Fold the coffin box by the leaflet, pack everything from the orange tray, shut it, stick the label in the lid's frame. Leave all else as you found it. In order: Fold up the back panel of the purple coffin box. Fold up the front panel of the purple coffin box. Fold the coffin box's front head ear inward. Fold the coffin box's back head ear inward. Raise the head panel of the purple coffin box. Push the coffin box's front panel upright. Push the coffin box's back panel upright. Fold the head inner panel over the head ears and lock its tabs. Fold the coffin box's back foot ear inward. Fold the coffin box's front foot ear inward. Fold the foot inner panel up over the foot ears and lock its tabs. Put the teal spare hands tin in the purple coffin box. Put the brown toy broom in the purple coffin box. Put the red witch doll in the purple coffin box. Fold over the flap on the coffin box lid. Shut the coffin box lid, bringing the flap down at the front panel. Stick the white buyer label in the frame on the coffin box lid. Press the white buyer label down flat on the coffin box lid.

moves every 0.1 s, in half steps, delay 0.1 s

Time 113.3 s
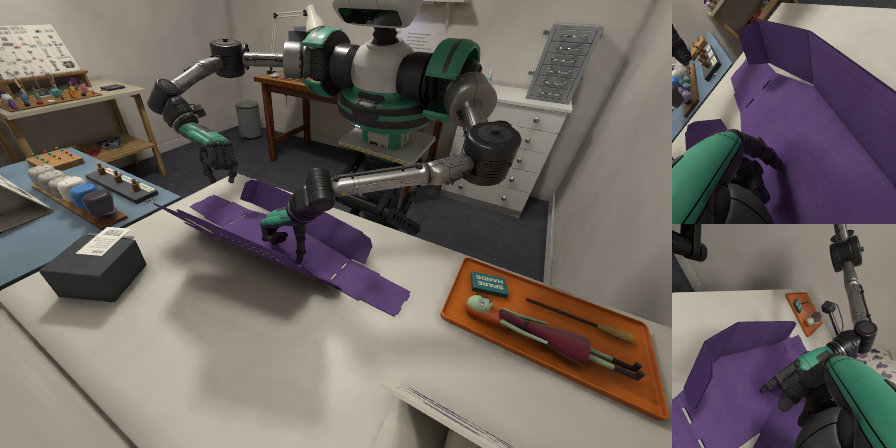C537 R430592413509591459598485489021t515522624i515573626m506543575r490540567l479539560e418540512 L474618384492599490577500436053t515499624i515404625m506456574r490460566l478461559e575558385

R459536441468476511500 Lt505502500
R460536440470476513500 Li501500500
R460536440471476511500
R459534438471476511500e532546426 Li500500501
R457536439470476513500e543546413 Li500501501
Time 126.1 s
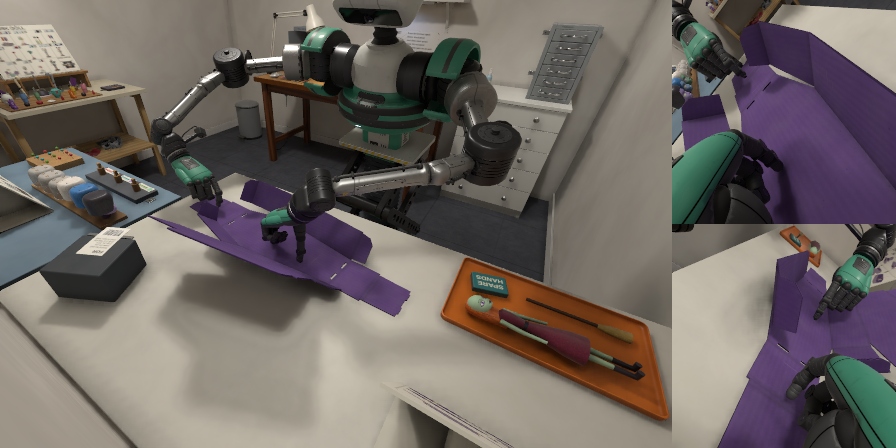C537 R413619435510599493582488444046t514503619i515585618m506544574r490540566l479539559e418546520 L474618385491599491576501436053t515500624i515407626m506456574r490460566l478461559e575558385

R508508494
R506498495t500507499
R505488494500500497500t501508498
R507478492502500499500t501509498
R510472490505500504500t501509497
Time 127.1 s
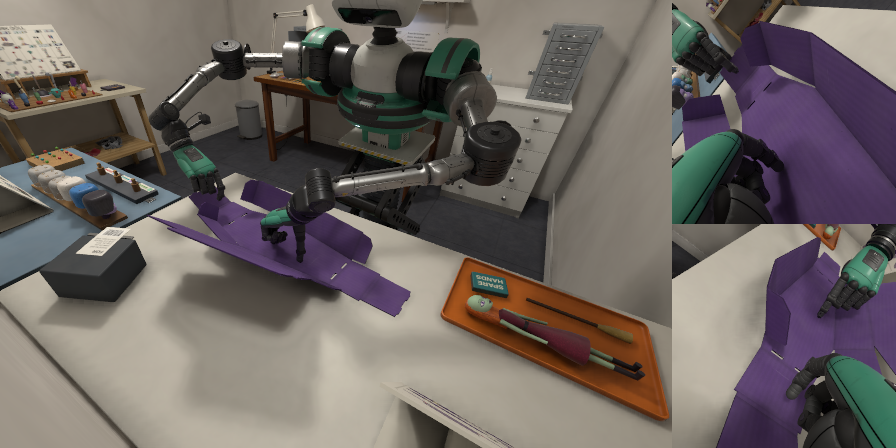C537 R416611433488599508582514444043t515506618i515585618m506544574r490540566l479539559e418538518 L474618385491599491576501435054t515501624i515408626m506456574r490460566l478461559e575558385

R528498481521500529500e505468459
R528502481520500527500t501510497e507470460
R528506481520500527500t501510497 Li501510500
R527508483522498526500
R510502493
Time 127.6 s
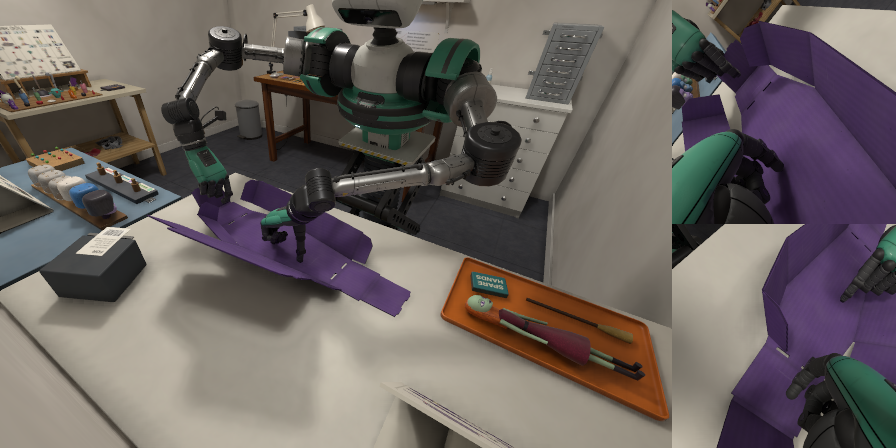C537 R420609431466591524575542449041t515508617i515585618m506544574r490540566l479539559e420530507 L474618385492599491576500435054t515500624i515407625m506456574r490460566l478461559e575558385

R481492512497500492500 Li501510501
R457488527483502473500
R449492533477502465500t501501499 Li501510501
R447500532477500465500t500494502
R445504533478500467500t500492503e496528548
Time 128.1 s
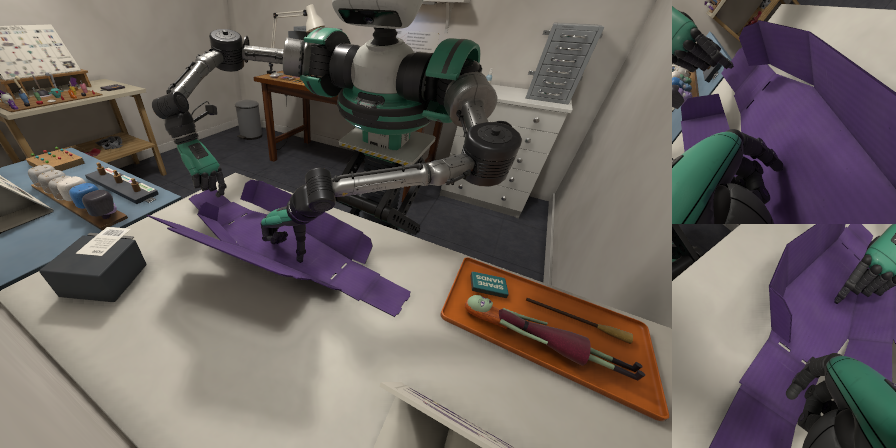C537 R413607436482598513581522445035t516514615i515585618m506544574r490540566l479539559e418535518 L474618384492599491576500435053t515499624i515407625m506456574r490460566l478461559e575558385

R437500542480500470500t499494502e498522541
R425492553484502475500e499518536 Li501510502
R417486562487502480500e501518532
R415482566490500483500e500512517
R431484551492500489500 Lt505490500
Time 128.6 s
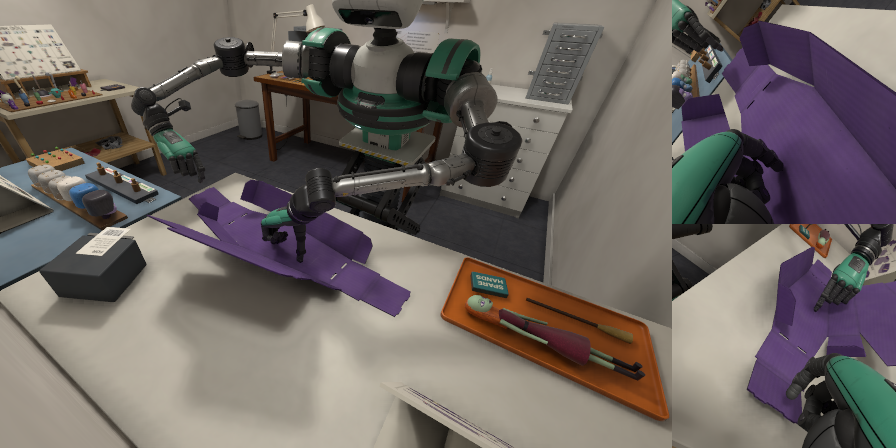C537 R395605450504600498582496443041t515509617i515585618m506544574r490540566l479539559e418540526 L474618384492599491576501435053t515499624i515407626m506456574r490460566l478461559e575558385

R462494526
hold
Lt505490501
R499502496
hold
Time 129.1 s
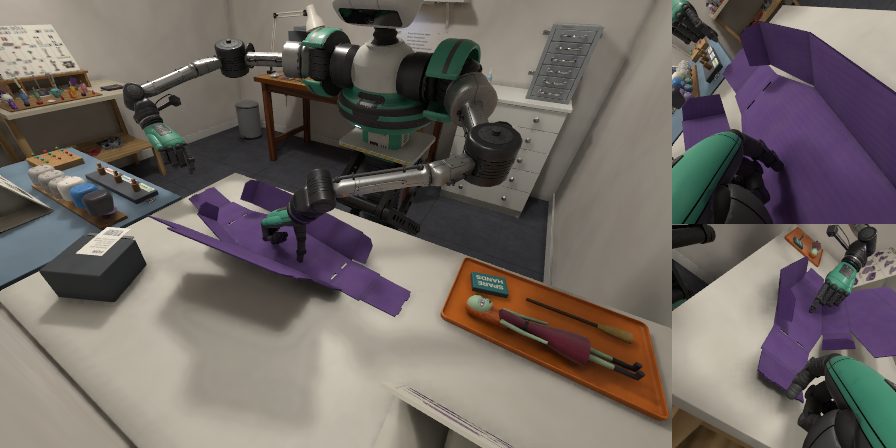C537 R391603454506600497582493443041t515509617i515585618m506544574r490540566l479539559e418540527 L474618384491599491576501435053t515499624i515407626m506456574r490460566l478461559e575558385

Rt500498502i500503502m500500504 Li501509500
Rt502491505i503510506m499505522
Rt500486507i505515507m498528544
Rt496484504i508516504m499552545 Lt505490501
Rt501488501m500552528 Li501509501
Rt501493499m502538508
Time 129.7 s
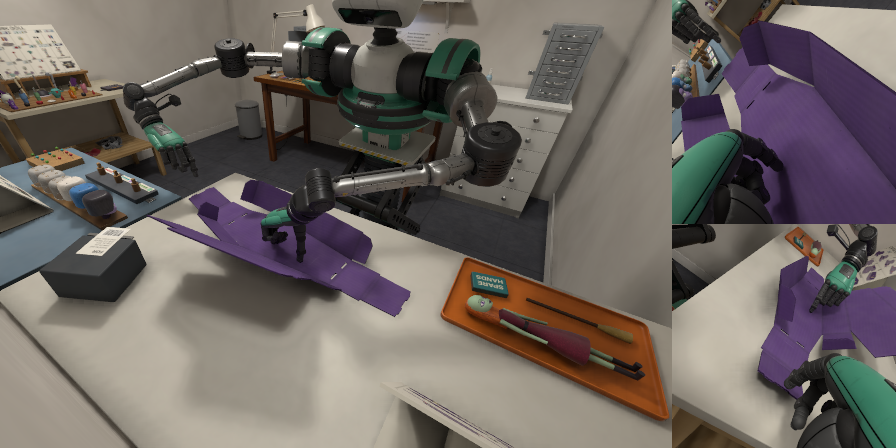C537 R391603454506600497582494443091t513491624i523605625m505588625r490540566l479539559e418540527 L474618384492599491576500435053t515500624i515407625m506456574r490460566l478461559e575558385

Rm502518500
hold
Rt499502501i500498501m501497500
R499506496t499508502i500492501m500490500 Li501509502
R501508494t500511501i500489500m500489499 Lt505490502
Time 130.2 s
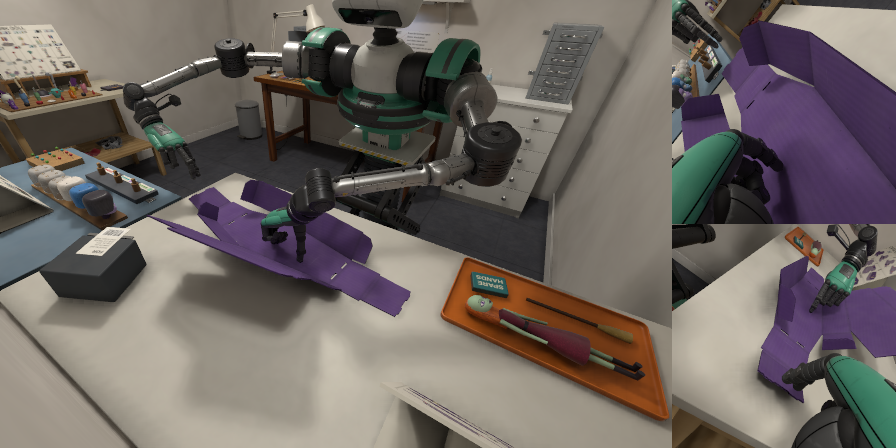C537 R391603454506600497582494443096t515488623i523603625m507603626r490540566l479539559e418540527 L474618384492599491576500435053t515500624i515407625m506456574r490460566l478461559e575558385

R502510493t500513501i500490500m500489500
R504510495t500510500i500491499m500488500
R504512495i500489500m500488500 Lt505491501
R502510496t500503498i500490500m500494500
R504510495t500508499i500495500m500495500
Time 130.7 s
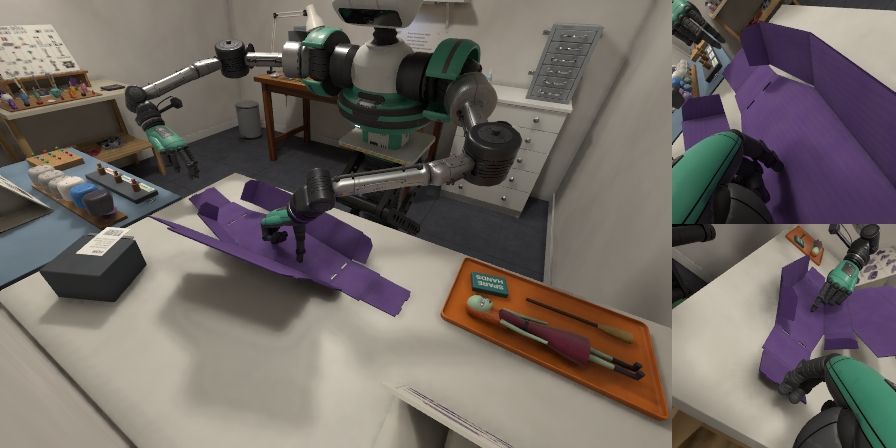C537 R392606453506600497582494443064t515504625i523583626m506584625r490540566l479539559e418541527 L474618384492599491576500435052t515499625i515407626m506456574r490460566l478461559e575558385

R504510495t500503500m500498500
R502510493t501515499i500492499m500490498r500500498l500500499 Li501508500
R501510494t500503500i501499500m500498500r500500499l500499500 Lt505492500
R501510494t500509500i500496500m500496500
R502510496t500498500i500503500m500504501r500500501l500500501
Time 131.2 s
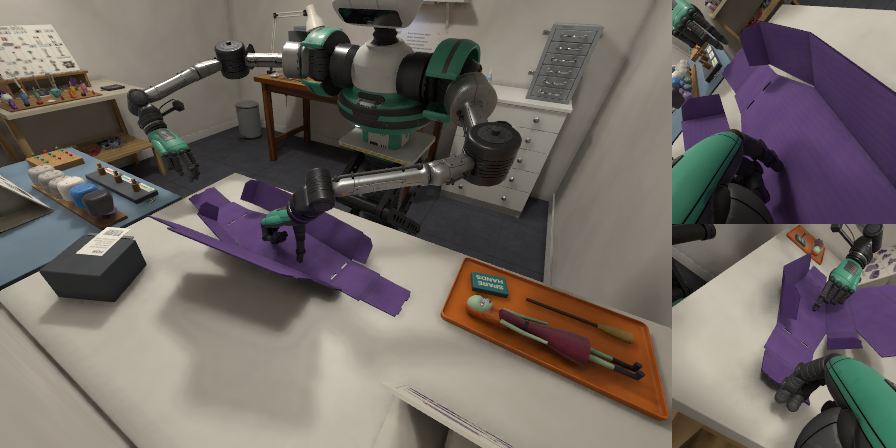C537 R393607453506600497582494443048t515515624i524578625m506578625r490540565l479539559e418541527 L474618385492599491576500435053t515500625i515407625m506456574r490460566l478461559e575558385

R504510495i500502500
R504516495t500497500 Li501508501
R505544494504500502500m500501500 Lt505492501
R508568491506500505500
R523558480e500508487
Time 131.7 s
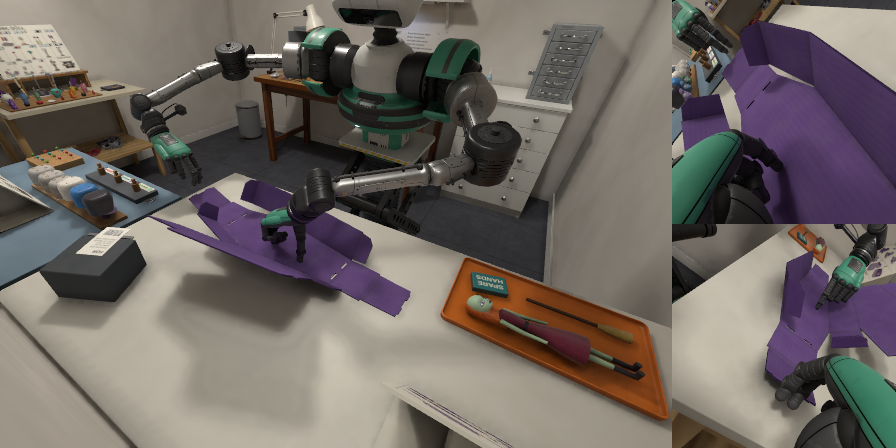C537 R395615452504600499582496443052t515513624i524580625m506581625r490540566l479539560e418544525 L474618384492599491576500435053t515500624i515407625m506456574r490460566l478461559e575558385

R537524470
R545500464494500495500 L507534500500500497500
R550498460490500487500m500509501 Li501507502
R547500463486498478500i500506500m500513502 L504534499t503491501i501502501
R542500463484498472500i501508500m500516502 Li501495501
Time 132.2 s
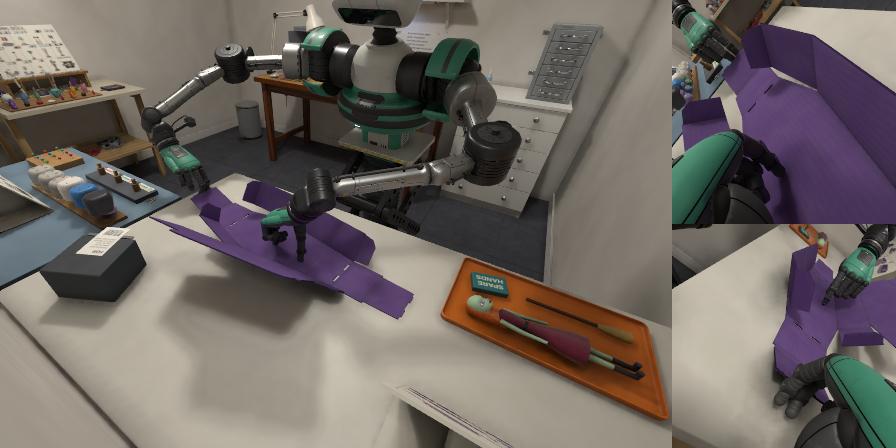C537 R402617447509599494581489442043t515513624i523574625m506569623r490540566l479539560e418545525 L475618385491599491576501435046t518499625i515420626m506456574r490460566l478461559e576558385

R540496467482498469500i501509500m500519503 Lt501493500i501489500
R536488468480500470500i500503500m500515502e503532498 Lt500494500i501486500
R531476472479500468500i500499500e504534499 Lt500496500i501485499
R531476472479500468500m499503500e506536498 Lt499498500i500484499
R538476467479500468500m499500499e507538500 Lt499499500i500482498
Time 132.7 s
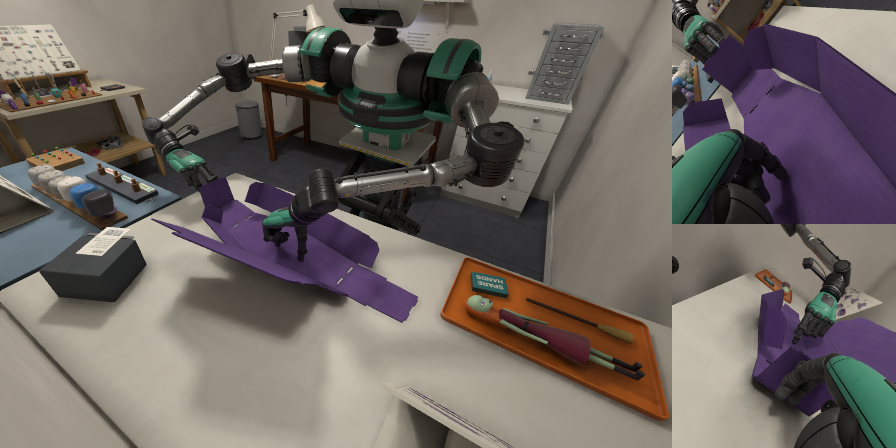C537 R413612439535591477575458448056t515513624i524582625m506588626r490540566l479539560e419553524 L475618384491599491577501436043t518495625i516418626m506456574r490460566l478461559e576558385

R541476465479502468500m500499499e508542501 Lt499500500i500480497
R544482465479502468500m500498500e510544497 Lt499501500i500482497
R544486465480500470500m500498500e511542492 Li500501500
R544490465485500476500m500497500e511536492 Lt500498501i500504501
R544492465490500483500e510530493 Lt500497501i500509501
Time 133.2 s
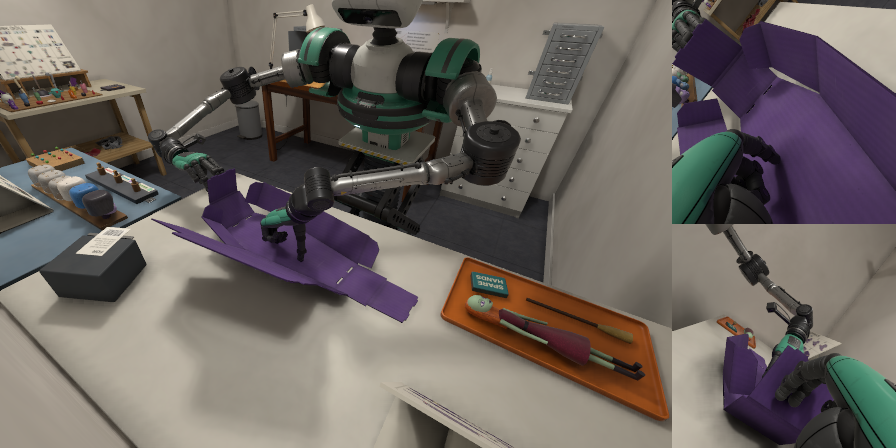C537 R425606431557573461560431458054t515513624i524581625m506583625r490540566l479539560e421563523 L474619385493599490576498436058t517500624i515398624m506456574r490460566l478461559e575558385

R544492465m500498500e508522497 Lt500496502i500510502
R547492463500500500500e506518498 Lt500495501i500511502
R545490464507500510500e504508502 Lt500494501i500512502
R545490464512500516500m501498501 Li501513502
R544492465516500521500e498496497 Li501514502
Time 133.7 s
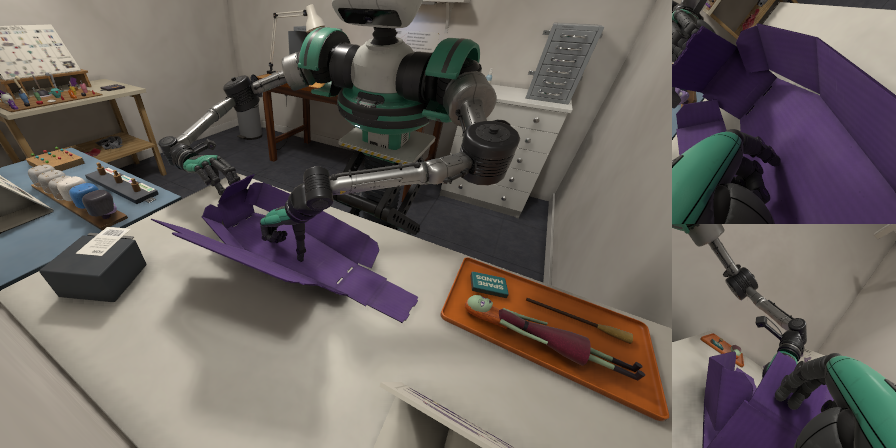C537 R437602423556573462560432458052t515513624i524580625m506579625r490540566l479539560e422566523 L474619385493599490576499436057t517501624i514401624m506456574r490460566l478461559e574558385

R539498469516500521500m501501501e500500493 Lt499494501i501515502
R523502478511500514500 Li501515502
R510504487m500504501 Lt499493501i502516502
Li502515502
Rm500504501 Li503515502
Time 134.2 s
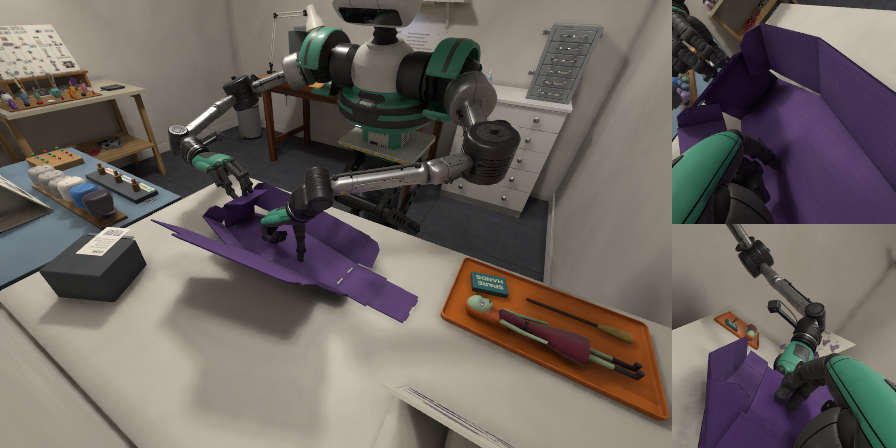C537 R442602419548581467566441453052t515513624i524580625m506579625r490540566l479539560e422566522 L474618385493599490577499436055t517501625i514405625m506456574r490460566l478461559e575558385

Li503515502
Lt498492500
Li502514501
R498488494505500506500t500494500i500505500m500507500 Li502514501
R498460494513502518500t500489500i500511500m500515500
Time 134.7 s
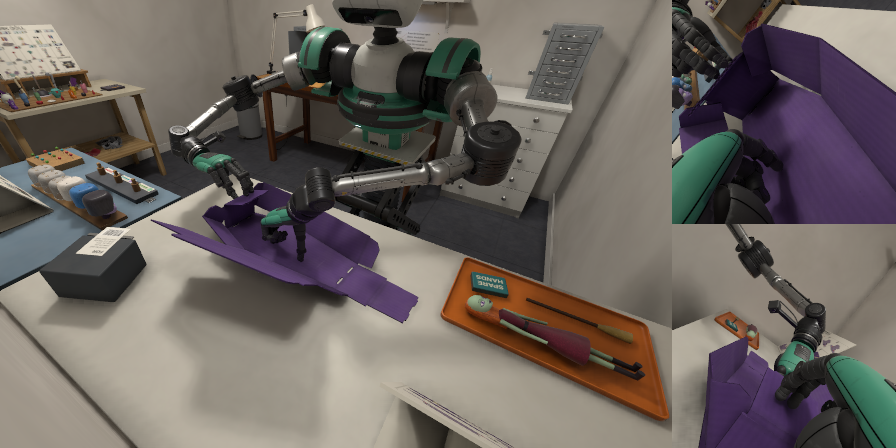C537 R442602419548581467566441453053t515513624i524581625m507581626r490540566l479539560e422565522 L474618385492599491577500436054t517501624i515407625m506456574r490460566l478461559e575558385

R502442496521508524500t500487500i500513500m500519499 Lt498492501
R510446503523518525500m500516499
R518464507522526519500m499510499 Lt497492501
R523480510517534512500m500499500
R526492511514538509500i500501500m500493500 Li501512501
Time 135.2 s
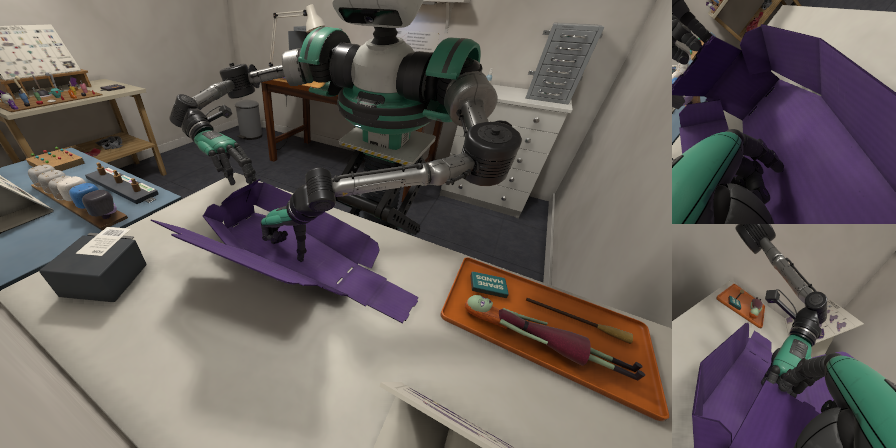C537 R444591421529593476567463436084t515500624i524594625m506603625r490540566l479539560e419555529 L474618385492599491577501436053t516500624i515408626m506456574r490460566l478461559e575558386

R527496510513538508500 Lt497491501
R529498509512538506500m500495500 Li502511501
R529500509511540504500
R530500507511540504500 Li502510501
R531500505511538504500
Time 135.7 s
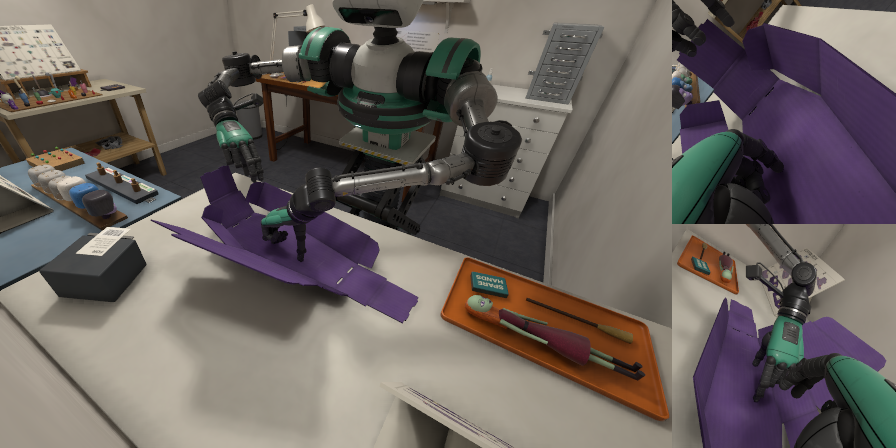C537 R451590424515596478543474414081t515499624i524595625m506595625r490540566l479539560e420549537 L474618385492599491577501436053t516500625i515408626m506456574r490460566l478461559e575558385

R531504502512538503500
R529506499511540502500
R529508496510542500500e496496478 Li502510501
R531508492510542500500 Li502509501
R532510489509542498500
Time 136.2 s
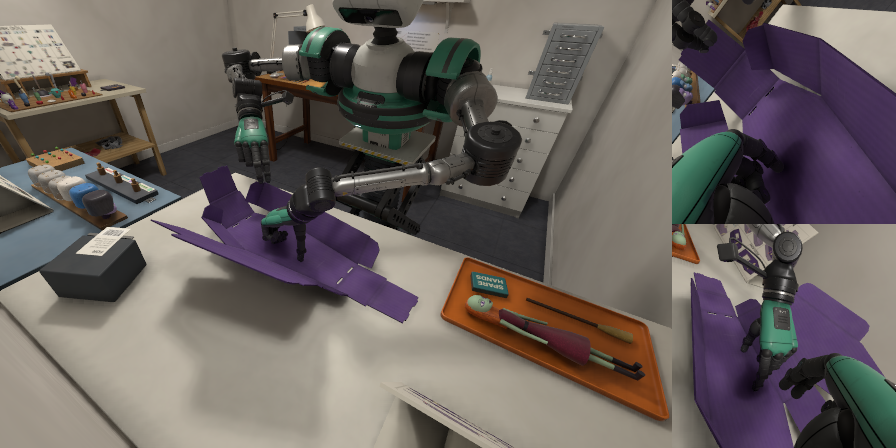C537 R459591426506598483512482402080t515499624i524595625m506594625r490540566l479539560e419547534 L474618385492599491577501436053t516500625i515408626m506456574r490460566l478461559e575558385

R531512485508540497500
R530514483506540495500
R531516482505542494500
R533516481505542494500
R533518481505540494500 Lt497492500i502508501
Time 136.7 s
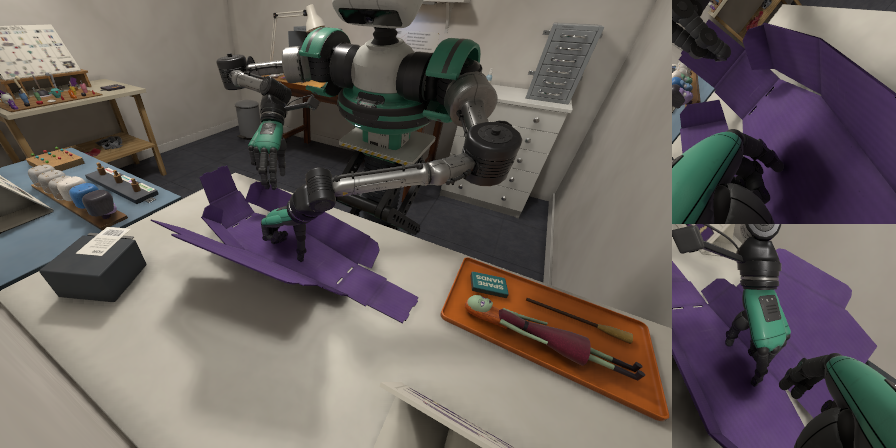C537 R468594423504599486473488404080t515499624i524595625m506594625r490540566l479539560e419552519 L474618385492599491577500436053t516500625i515408626m506456574r490460566l478461559e575558385

R532518479506540495500e512516419
R532520479506540495500 Li501508501
R528534481506538495500
R525562487505532494500
R510572483510522493500
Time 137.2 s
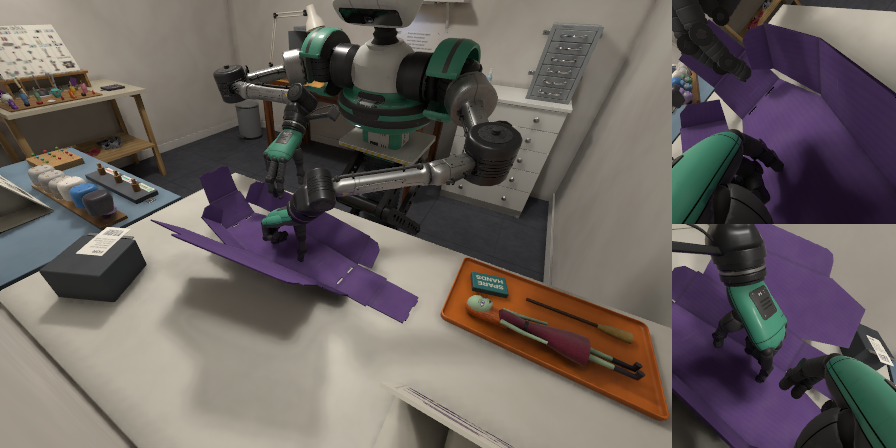C537 R476601419505599489443494418080t515499624i524595625m506594625r490540566l479539560e423558502 L475618385492599491577500436053t516499624i515407625m506456574r490460566l478461559e575558385

R489562471516510488500 Lt497493501
R471540464524502482500e505500486
R467522462528500477500e501490484
R473510467531500475500e504488479
R479510476533500473500
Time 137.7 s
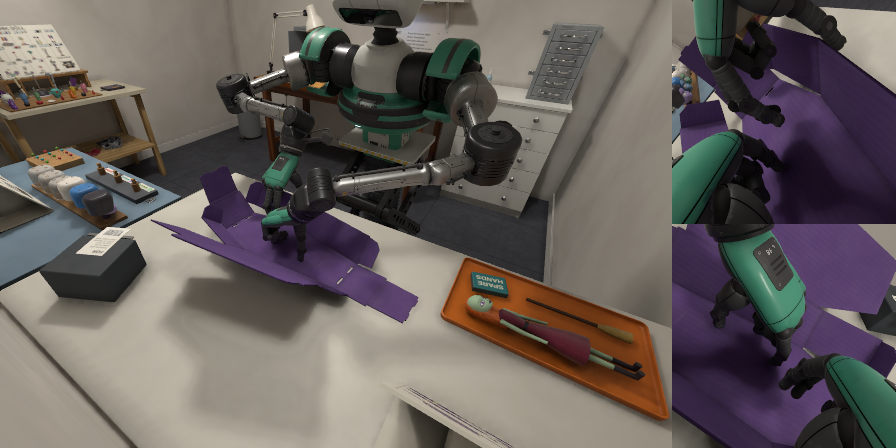C537 R472610413520598509440519422081t515499624i524595625m506594625r490540566l479539560e425560496 L475618385492599491577500436053t516500624i515407626m506456574r490460566l478461559e575558385

R485512484532500476500 Li502508501
R492522489530500477500
R494528492527500480500 L505522496
R496534495526500481500 L504504495i502507501
R498528497518500487500 L505472494
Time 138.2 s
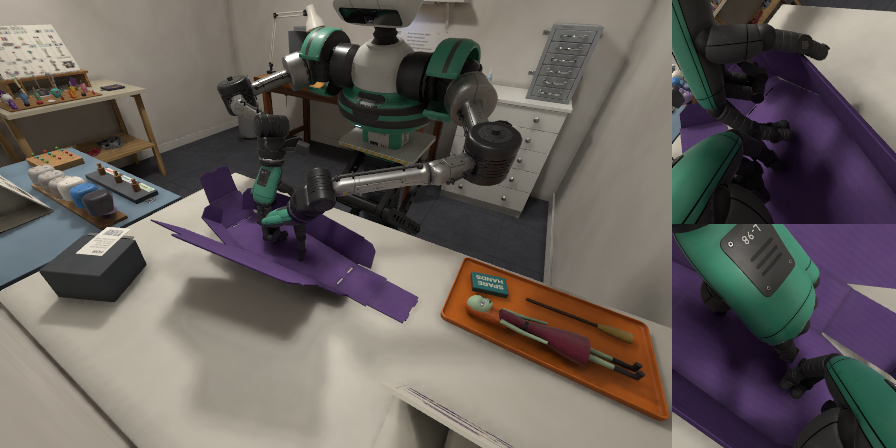C537 R470614411537587532447548430081t515497624i524593625m506592624r490540566l479539560e428561491 L475618385493599491577500436049t515496625i515408626m506456574r490460566l478461559e575558385

R502526503511500492500t500503501m500502501 L508434491t498497500
Rt500504501m500505501 L512404489500502500500t501504500i499498500
Ri501505500m500506501 L514396485t502506499i499494499e516454491
Rt500505501i501506500m500507501 L515410484502494496500t502506499i499494499
L517440482504480492500i499496499
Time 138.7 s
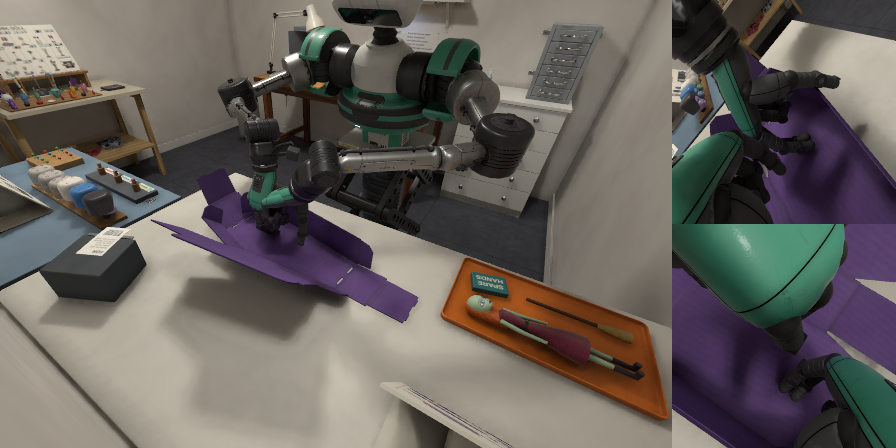C537 R470614411539586533448550431078t515497624i523591625m506591625r490540566l479539560e428562490 L478599382493599491576500435049t514497625i516410626m506456574r490460566l478461559e579549384

Rt501505501i501507500m501508501 L518470484507468490500
Rm501508501 L520486483508464487500
Ri501508499m501509501 L520490483508462487500
Rm501509501 L518492484508462487500
Rt501504500i501508499m501510501 L518492484508462487500
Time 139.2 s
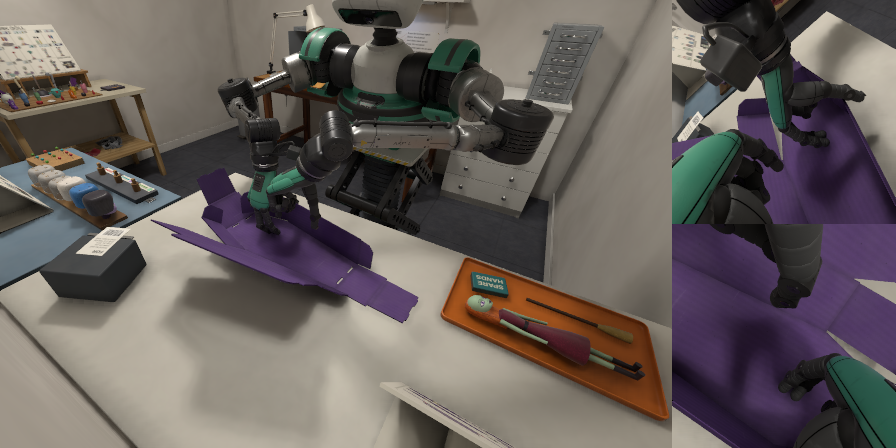C537 R470613411539586533447550431078t515499625i523592626m506592625r490540566l479539560e428562490 L484592379505600497592494462053t515500624i515407625m506456574r490460566l478461559e584545383

Ri501509499 L518492484508464487500e516480501
Rm501511501 L520492483508462487500e516480501
L520492483507462490500e516482501
Ri501510498m501511501 L520494483507464490500
Rt500501501m501512501 L520494480509464488500
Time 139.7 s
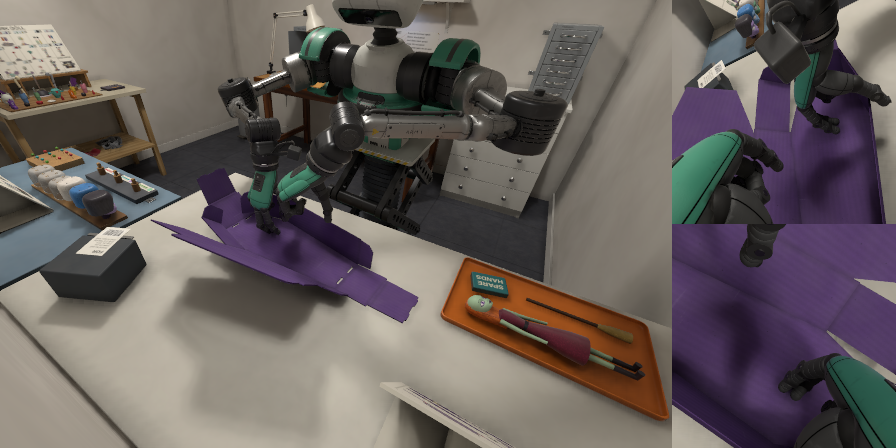C537 R470613411539586533447550431076t515501624i523592626m506592625r490540566l479539560e428562490 L489590376513599506599487490053t515500624i515407625m506456574r490460566l478461559e588541384

Rt500501500 L519496478509462488500
Rt501501500i502511497m501513500 L519498478510462490500
Rt501501500 L520498477510462493500
Rm501514500 L520500477510462493500
Ri502511498m501514501 L521502474510462493500
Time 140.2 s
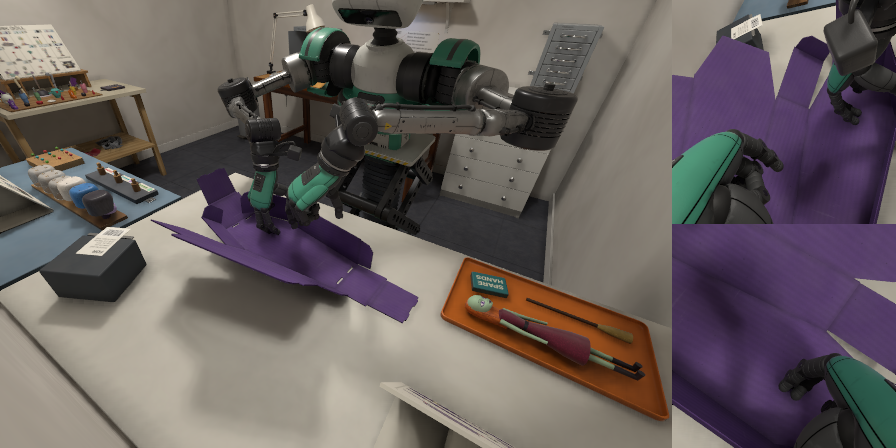C537 R470613411539586533447550431077t515500624i524593625m506592625r490540566l479539560e428562490 L494588372517597519596479520053t515500624i515407625m506456574r490460566l478461559e592540384

Ri502512498 L520504473511464494500
Rm501515501 L520506470512464496500e518492504
Rt500500501 L523506470512462496500
Rm501515501 L522508469512462496500
Rt499500500i502512498m501516501 L522512469512462499500
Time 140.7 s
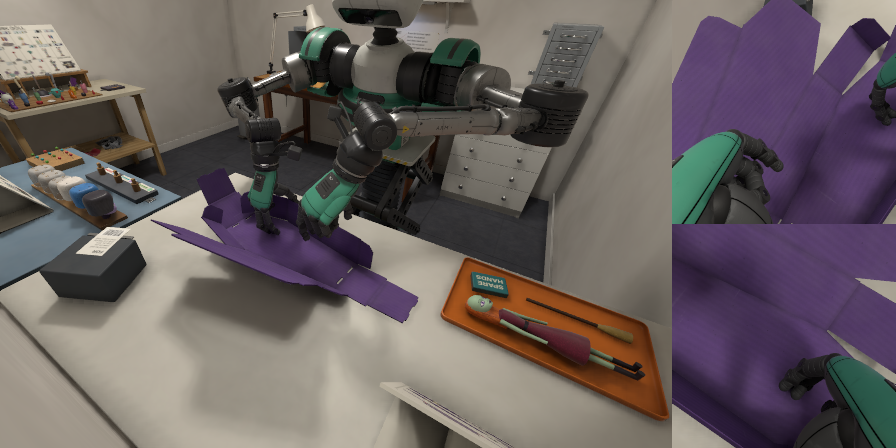C537 R470613411539586533447550431079t515499625i524594625m506593625r490540566l479539560e429561490 L501588366511593535582472550053t515500624i515407625m506456574r490460566l478461559e596539385

Rt500501500 L522512469513462500500
L522512469513462500500
Ri501510498m501517500 L522512469513462500500
Rt500500499 L521512467512462499500
L523512468512462499500
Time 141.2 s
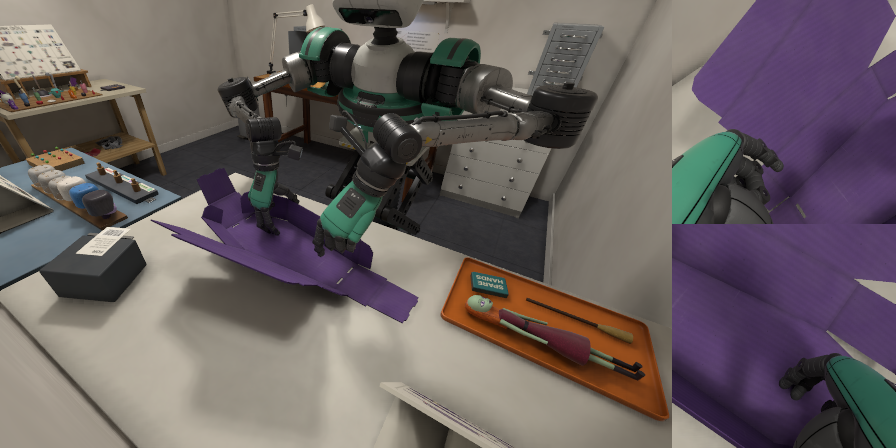C537 R470613411539586533447550431080t515500625i524596625m506593626r490540566l479539560e428561490 L506591361498589545564467569053t515500624i515407625m506456574r490460566l478461559e602540387

Ri500509498 L522512469513462500500
Ri500508498m502518499 L518510474510470500500
L508506484
R502530506
Ri500507499 L498504497500500500500
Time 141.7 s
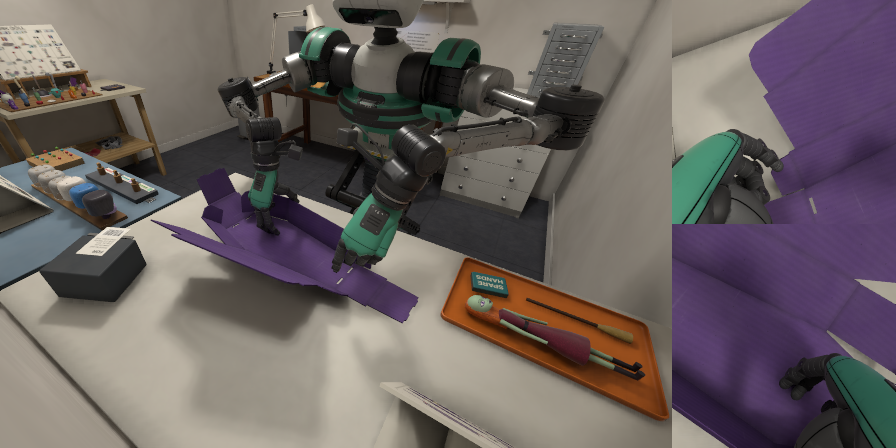C537 R470613411539586533447550431080t515499624i524596625m506593625r490540566l479539560e429561490 L510592356487586550547461579053t515500624i515407625m506456574r490460566l478461559e604541387

Rt500500501m502519499
hold
Rm503519499
Ri499506499
Rt500502500m503520498 L496504495
Ri499501500m501507500 L494504492
Rt500508501i499496501m501499500r500500499l500500498
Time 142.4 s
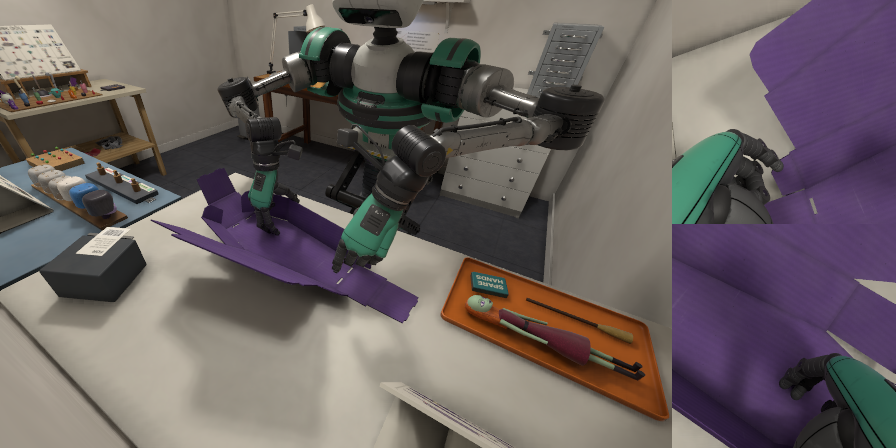C537 R470613411539586533447550431081t515499624i524596625m506593625r490540566l479539560e428561490 L509592355486586550547461579053t515500624i515407625m506456574r490460566l478461559e604541387

Rt500512501i499493501m500495500r500500497
Rt500509501i499496501l501500497 L498504497
Rt500505501i500499500m500499500r500500497
Rt500502501m500502500r500500497l501501497
Rt500501500i500501500r500500497
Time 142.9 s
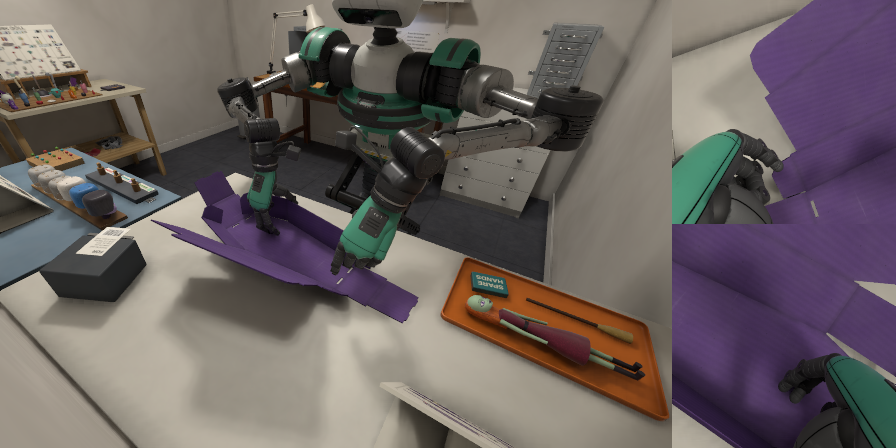C537 R470613410539586532448550431077t515500625i524593625m506590625r490540562l479540556e428561490 L509593355486586550547461579053t515500624i515407625m506456574r490460566l478461559e604541387

Rr500501498 Lt500502500i500496499m500500502
Rt500502500l500500499 Lt500513498i501485495m499496513r500501506l501501503
Lt500526492i504473489m498468537r498485534l501500519
Lt498529487i505473486m498436537r495447548l496473543
Lt500524484i505477486m499422519r496414531l489432535
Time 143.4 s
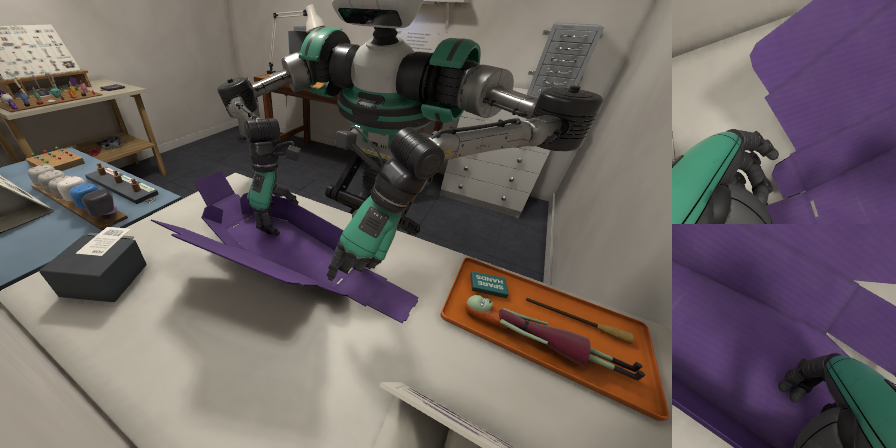C537 R470613410539586532447550431077t515500624i524592625m506590625r490541560l479540554e428561490 L509593355487586550547461579096t515523618i518383616m504429610r488447600l479460581e604541387

Rt500505500i500498500m500499500r500500501l500500501 Lt499513489m500445500r500428508l489417505
Lt501506494l492442485
Lt501502498m500489496r502484492l500475482
Rt500503501 Lm500494497r500492495l502492492
Rt500502501i500499501 L495516504502500499500l502496495
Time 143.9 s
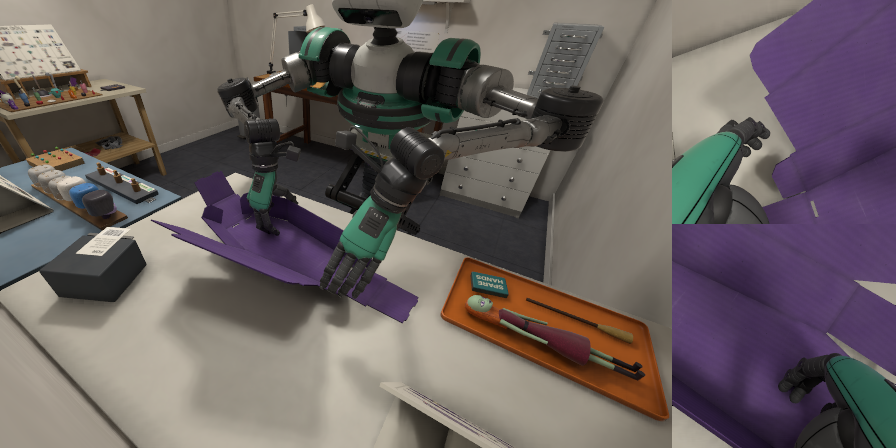C537 R470614410539586532447550431075t515500624i524592625m506589625r490541561l478540555e428562490 L509593355486586550547461579096t515536607i521370607m504370609r488370605l469376585e604541387

Ri500500501m500501500r500500501 L489536508503498498500e493502498
Rt500502500l501500501 L487552512503496498500
Rr500500502 L487554512503496498500
Rl500499502 L492544519500498500500
Rm500501500 L497532527495498504500
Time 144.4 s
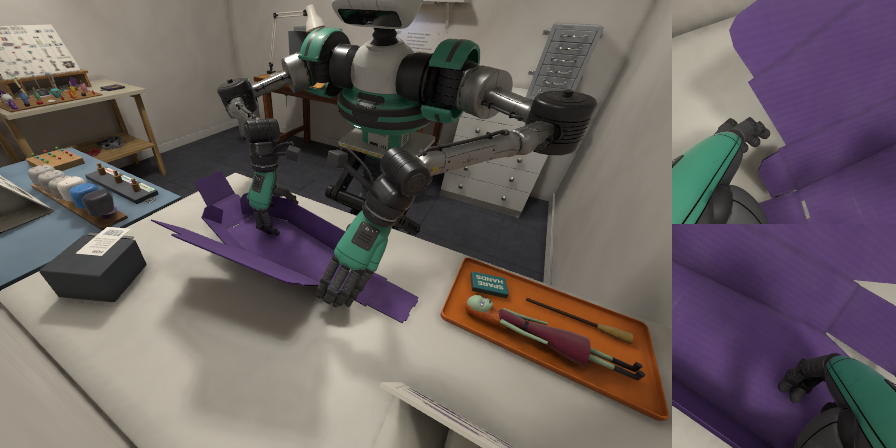C537 R470614410539586532447550431076t516500624i524591625m506589625r490541563l479540557e428562490 L506604359486585551545459580096t516536606i521370607m504369608r488369604l470378587e602543387

Rt500501500r500500501 L504520529486500508500
L509514528477500512500
Rr500500501 L509512526470500517500
Rl501500501 L507514522469500518500
L503516518469500518500
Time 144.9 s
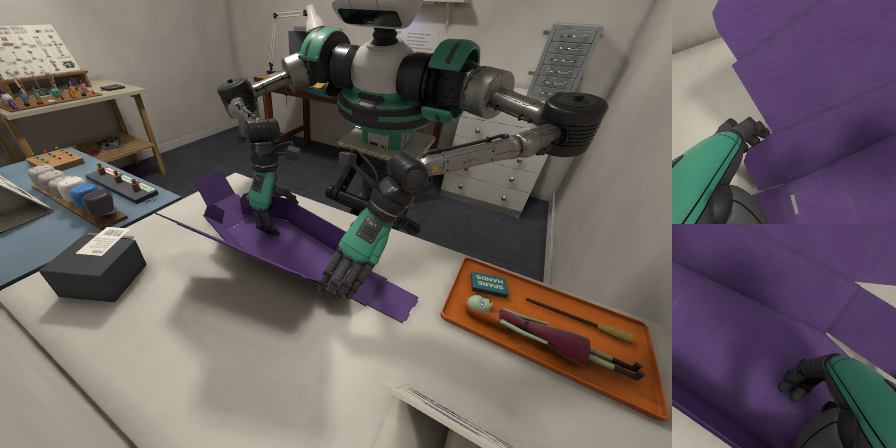C537 R470614410539586532447550431076t516499624i524592625m506589625r490541564l479539558e428562490 L508607364477591533548481586096t516536606i521369606m504369608r488369604l470378587e612544391

L501518514469500518500i500501501
L503514510478502514500
L501508504490502507500i500502501
hold
L499502498500500500500
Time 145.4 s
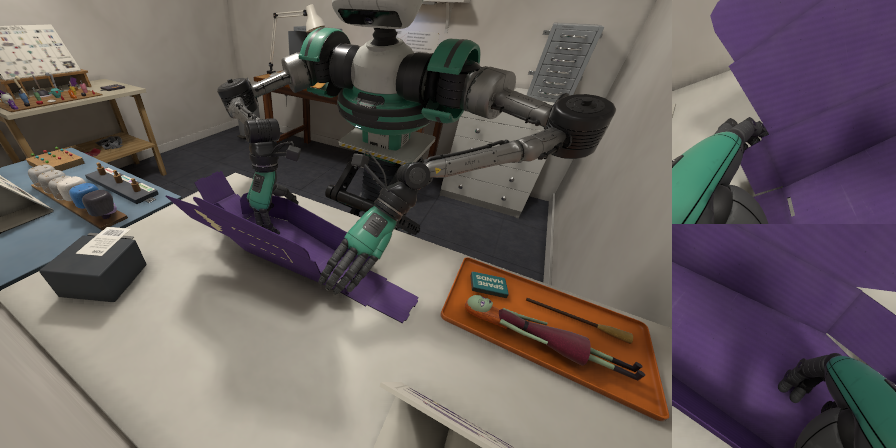C537 R470614410539586532447550431076t516499624i524592625m506589625r490541564l479539558e428562490 L508610366468593519549499587096t516537606i521370607m504369608r488369604l470378587e617546394

hold
Lt499500500
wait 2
L500500500
hold
Li500501501
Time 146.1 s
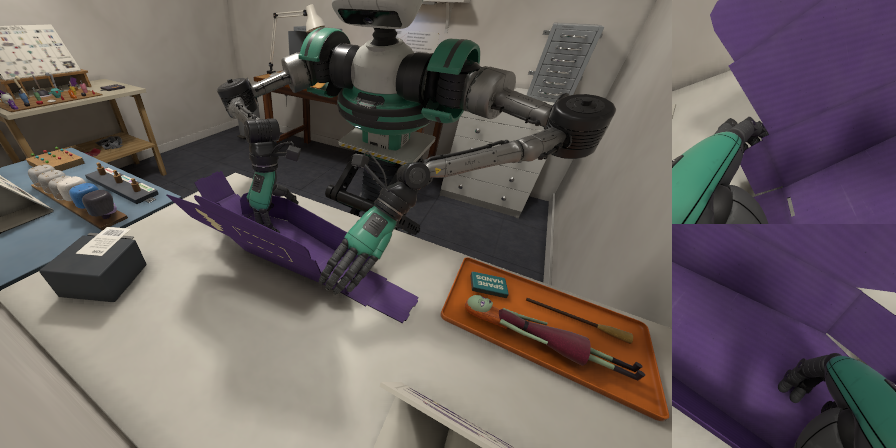C537 R470614410539586532447550431076t516499624i524592625m506589625r490541564l479539558e428562490 L508609366468593519549499587096t515537606i521370607m504369608r488369604l470378587e617546394

L500502500
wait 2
L498502504t500496504m500504504r500504504l501505505
L498502507t500490508i500501500m500510508r500509508l502510510
L498500507t500488509m500512510r500512510l501512511
L500496503t500490507i500500501m500512509r500512509l500506505
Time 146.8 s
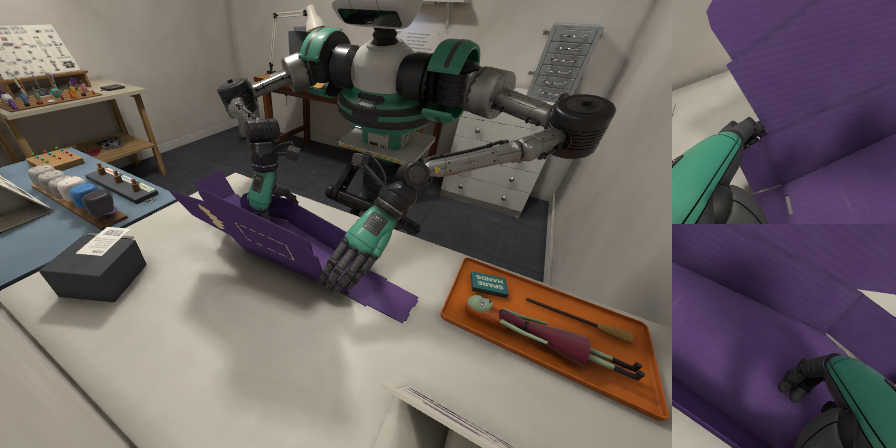C537 R470614410539586532447550431076t516499624i524592625m506589625r490541564l479539558e428562490 L508609367468593519549499587096t514528614i521371607m504379616r487378612l472389597e618546394

L500494500t501500502i500500501m500506505r500501500l500498498
L499492498t501500499i500503503m500499498r500499499l500493494
L500492497t500495501i500507504m500499497
L500492497t500486506i500512507m500504500r500502501l500499499
L500492497t500485507l500502502
